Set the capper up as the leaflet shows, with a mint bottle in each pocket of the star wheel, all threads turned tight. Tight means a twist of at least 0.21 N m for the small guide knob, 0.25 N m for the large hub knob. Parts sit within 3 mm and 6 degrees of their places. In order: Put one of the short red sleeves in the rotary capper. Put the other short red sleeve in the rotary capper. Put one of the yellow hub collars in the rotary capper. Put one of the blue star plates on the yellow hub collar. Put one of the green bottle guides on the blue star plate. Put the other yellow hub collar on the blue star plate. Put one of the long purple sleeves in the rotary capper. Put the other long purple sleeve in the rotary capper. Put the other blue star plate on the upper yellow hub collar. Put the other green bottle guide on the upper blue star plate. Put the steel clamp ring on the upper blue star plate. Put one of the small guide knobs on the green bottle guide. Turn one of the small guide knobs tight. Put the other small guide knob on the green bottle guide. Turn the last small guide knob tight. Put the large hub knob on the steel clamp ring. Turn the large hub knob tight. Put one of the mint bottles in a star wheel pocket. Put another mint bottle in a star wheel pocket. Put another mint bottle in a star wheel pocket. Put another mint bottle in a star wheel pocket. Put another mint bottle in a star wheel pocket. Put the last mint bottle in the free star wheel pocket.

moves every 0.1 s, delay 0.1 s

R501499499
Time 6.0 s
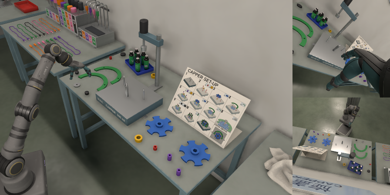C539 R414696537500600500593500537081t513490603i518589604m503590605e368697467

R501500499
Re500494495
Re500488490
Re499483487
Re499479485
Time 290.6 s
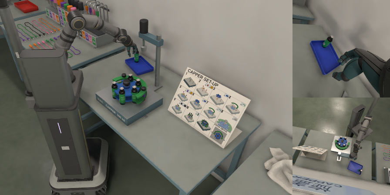C539 R479722648500600500558500582033t512517604i520562605m505563605e408636586

R507512573t500499500
R507512573500498499500
R507513572
R507514572
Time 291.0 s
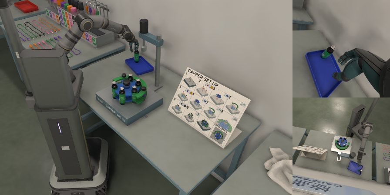C539 R481726672500600500556500583034t512516604i520562605m505563605e414645600

R507515566501502500500i500501500
R506515556500504500500
R505512539500505500500
R503507522
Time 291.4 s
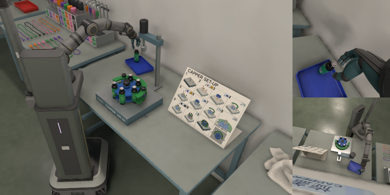C539 R483731693500600499557501582034t512516604i520563605m505563605e417659616

hold
hold
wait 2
R500500500
hold
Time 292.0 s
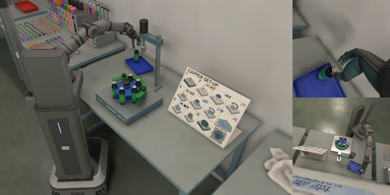C539 R483732697500600500559500581034t512516604i520563605m505563605e417665620

R500500499
R500500498
hold
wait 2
R500505501
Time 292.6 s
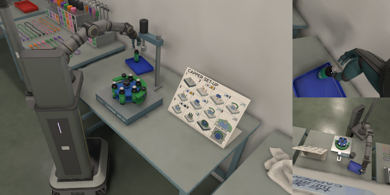C539 R483732696500600500559500581034t512516604i520563605m505563605e417665620

R501510501t500501500i500498500m500498500
R501515501t501504500
R500516500t500502500m500498500
R500513500t500504500i500495500m500495500
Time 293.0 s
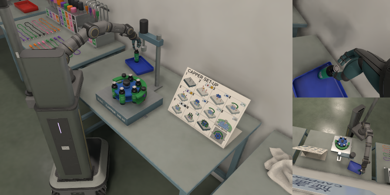C539 R484735696500600500559500581031t513518604i520562605m505561605e417666620

R500510500t500504500m500495500
Ri500495500m500495500
Rt500504500i500495500m500495500
Rt500504500i500495500m500495500
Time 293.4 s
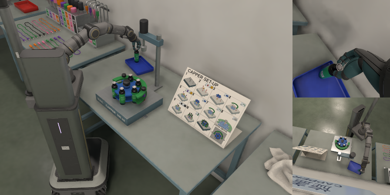C539 R484738696500600500559500580022t513522604i520556605m505556605e418668621

Rt500499500i500495500m500499500
R499500500t500502500i500499500m500498499
Rt501508498i499498499m500496498
Rt501514496i499496498m500494497
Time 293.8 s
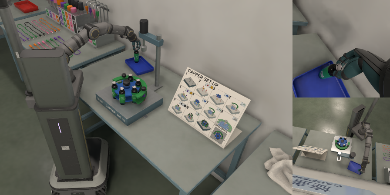C539 R484738696500600500559500581020t513522605i520554606m505554605e418668621

Rt501510497m500496498
R500495500t500510498m500495499
R500486500i499495499
R500475500m500494498
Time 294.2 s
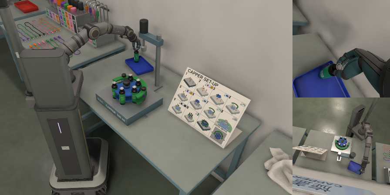C539 R484738696500600500559500581018t513523604i520554605m505554605e418668621

R499467500500499500500
R498460494500496500500t501511497
R496452485500492500500t501512496i499494498m499493497
R494449472500489500500t501514496
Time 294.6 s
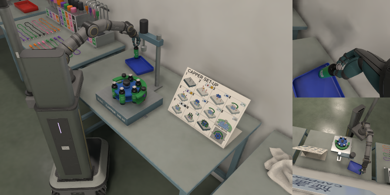C539 R484728696500600500558500582017t513523605i520553605m506553605e417664619

R490451459500487500500
R487458449500486500500
R485465441500486500500
R484472437500487501500
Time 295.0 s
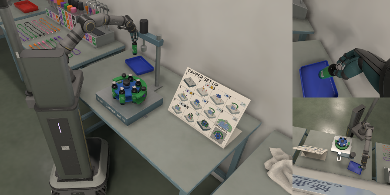C539 R481712682501600500545500589017t513524604i520553605m505553605e415650608

R484478435500488501500
R484482434500489501500
R483485433500489500500
R483487432499490500500
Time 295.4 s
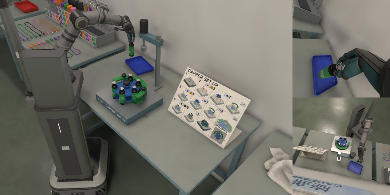C539 R476705661500600500533499594017t513524604i520553605m505553605e410639593

R482489432499491501500
R482490432499492501500
R482491433500492501500
R482491433500492501500
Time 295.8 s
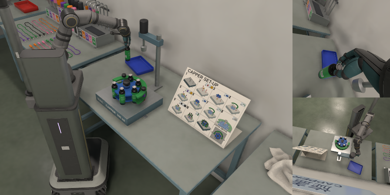C539 R471701639501600500523500597017t513524604i520553605m505553605e400632583

R481491433500493501500
R481491433500494501500
R481491432499495501500
R482492432
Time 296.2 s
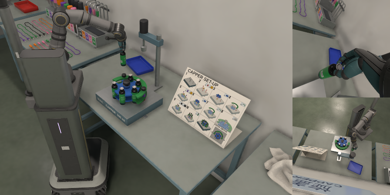C539 R465698617500600501515499599017t513524604i520553605m505553605e391628578

R483493432
R489497432500500500500
R496503433500503500500
R503512443500502500500
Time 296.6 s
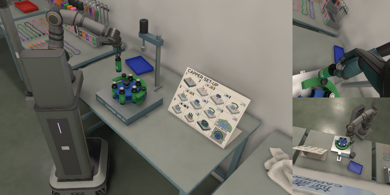C539 R460697594501600500513500599017t513524604i520553605m505553605e385627577

R506520459499498501500t500513496
R506521477499495501500e519506485
R504514490
R502506497
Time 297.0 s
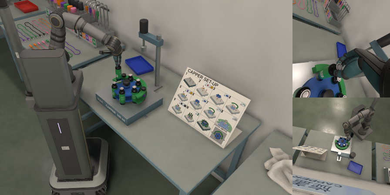C539 R462703581500600500512500599017t513524604i520553605m505553605e390628573

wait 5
R500499502
hold
hold
R499503503500500499500
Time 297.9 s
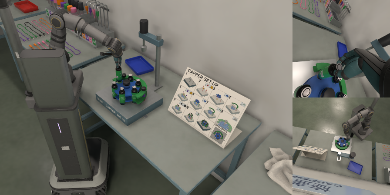C539 R462703580500600500511500599017t513524604i520553605m505553605e391629571

R499507503
R499511503
R499514502
R499520501
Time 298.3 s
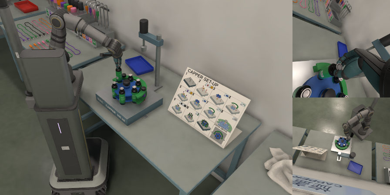C539 R462706581501600500511500599017t513524604i520553605m505553605e391629571

R500526501
R499532500
R500534500
R500533500
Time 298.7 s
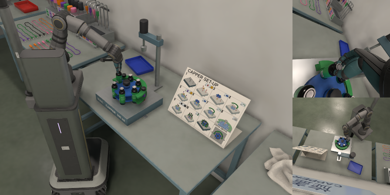C539 R462715581500600500511500599017t513524604i520553605m505553605e394630570

R500529501t499510497i500495498m500495498
R500520501t500503499i500498499m500498499
R499511501t500499500i500501500m500501500
Ri499502500m500501500
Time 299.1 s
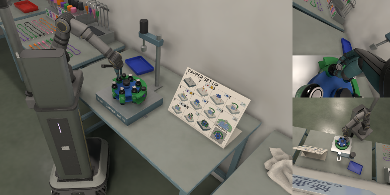C539 R462724580500600500511500599018t512523604i520553605m505554605e399632568

Rt500499500i500502500m500502500
R500500501t500498500i500503500m500502500
Rt500496500i500504500m500504500
Rt500497500
Rm500503500
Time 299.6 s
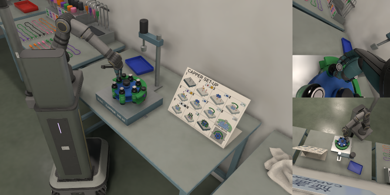C539 R462725580501600500511500599024t512520604i520557605m505557606e399632567

R501494502500501500500t501499500i500502500m500503500
R502486504500502500500
R505476512500503500500t500497500i500504500m501503499
R510468524500504500500t500497500
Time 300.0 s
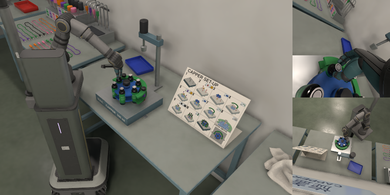C539 R462723581501600500512500599029t513518604i520560605m505561606e399632568

R516464535500505500500t500495500i500505500m500505500
R520462542500505500500
R521462546500505500500t500495500i500504500m500505500
R521462547500506500500t500496500i500503500m500503500
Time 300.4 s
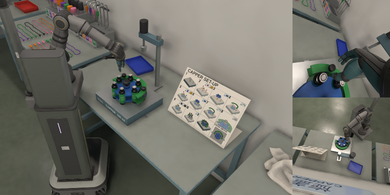C539 R466712590501600500517500599038t513514604i520565605m505565605e395630572

R520466544500507500500t500495500i500504500m500504500
R518474539501508500500
R513484528501507500500
R507493516i500501500
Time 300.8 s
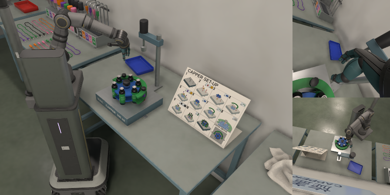C539 R473701604500600499524500597048t512509604i520569605m505570605e395630575

R503497507
hold
hold
hold
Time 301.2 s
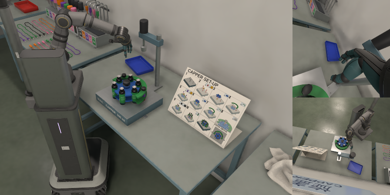C539 R475699608500600500528500596049t513508604i520570605m505570605e396630576

hold
hold
hold
R499500500
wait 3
R500500501
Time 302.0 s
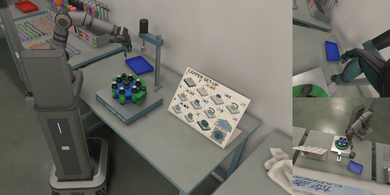C539 R474699608500600500527500596049t513508604i520570605m505570605e395630576

hold
hold
hold
hold
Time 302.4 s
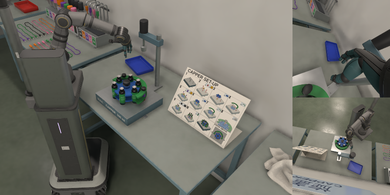C539 R474699608500600500528500596049t513508604i520570605m505570605e395630576

hold
hold
hold
hold
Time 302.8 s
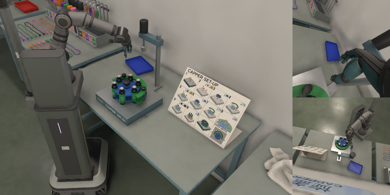C539 R474699608500600500528500596049t513508604i520570605m505570605e395630576

done
